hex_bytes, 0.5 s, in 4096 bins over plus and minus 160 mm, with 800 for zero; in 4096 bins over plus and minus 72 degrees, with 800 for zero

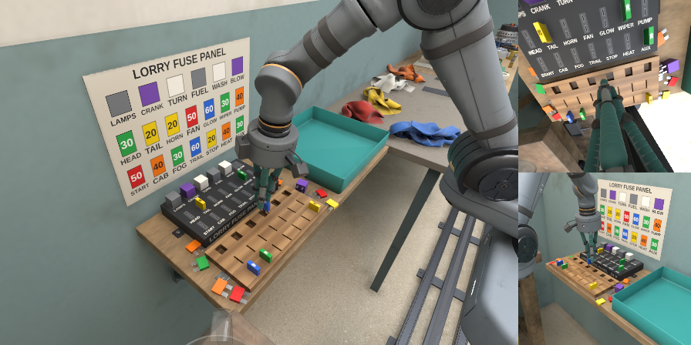R 22 464 499, -8 100 6, 19 -5 98, 11. Base. Camera 542, 2 61 79, 100 -3 0

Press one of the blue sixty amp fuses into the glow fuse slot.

BE8B818887FF7FE7E9F22800800800
